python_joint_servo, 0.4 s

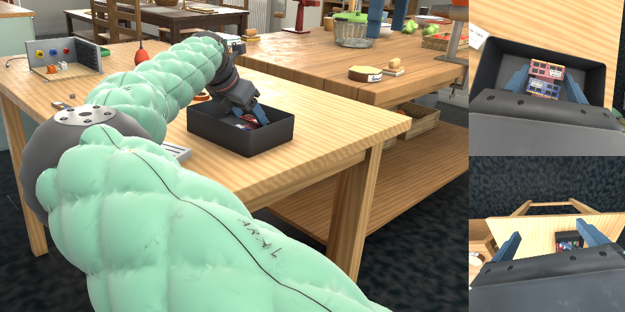R joints -3 120 17 116 122 -88 30, 579 -491 1124, 0 0 -100, 0 100 0, 110. L joints 90 -10 -89 54 114 -58 140, 842 -455 898, -8 -64 -77, -99 12 0, 69. Torso joints 514. Camera 307 297 1237, 55 -72 -43, -79 -62 3
right.servo_j([-0.052, 2.087, 0.289, 2.017, 2.124, -1.533, 0.525])
right.gripper.move(0.110)
left.servo_j([1.570, -0.167, -1.558, 0.949, 1.988, -1.007, 2.436])
left.gripper.move(0.069)
torso.move(0.514)

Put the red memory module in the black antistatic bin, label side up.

right.servo_j([-0.051, 2.088, 0.289, 2.018, 2.124, -1.533, 0.526])
left.servo_j([1.551, -0.168, -1.560, 0.947, 1.976, -0.994, 2.433])
left.gripper.move(0.065)
torso.move(0.515)
